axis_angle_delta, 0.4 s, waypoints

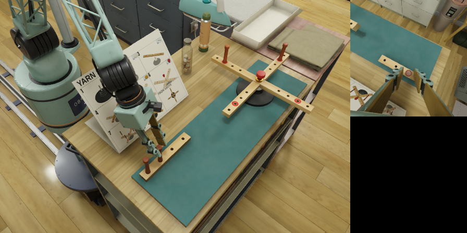R 681 -192 142, 31 1 -95, 3 -100 0, 39. Base. Camera 951 -652 995, -25 56 -79, 92 40 0

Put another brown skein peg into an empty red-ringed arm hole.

position: 0.0 0.0 0.0; gripper: 1.2
base: 0.0 0.0 0.0
